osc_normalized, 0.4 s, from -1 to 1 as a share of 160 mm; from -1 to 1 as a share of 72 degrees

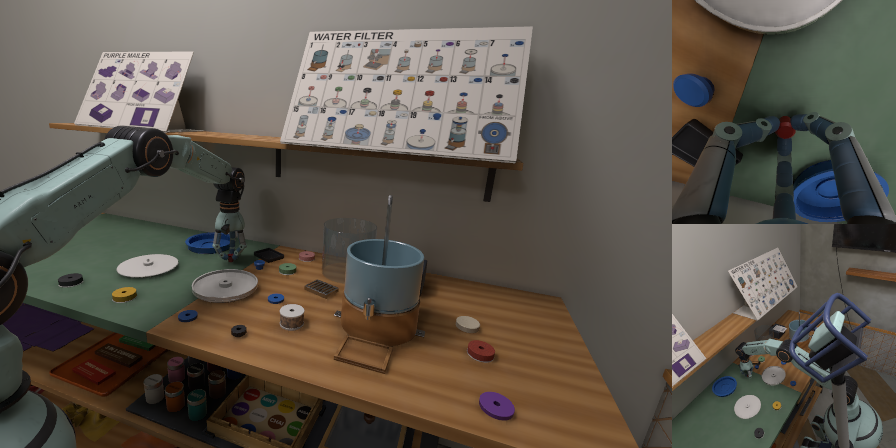R 632 37 29, -1 0 -100, 5 100 0, 16, tips 0 -14 145, 15 9 146, -14 9 146. Base. Camera -280 -638 484, 90 32 -29, 34 -94 5

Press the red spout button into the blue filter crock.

[-0.222, -0.360, 0.204, 0.000, -0.005, -0.177, 0.57, 0.000, 0.000, 0.000, 0.000, 0.000, 0.000, 0.000, 0.000, 0.000, 0.000, 0.000, 0.000]
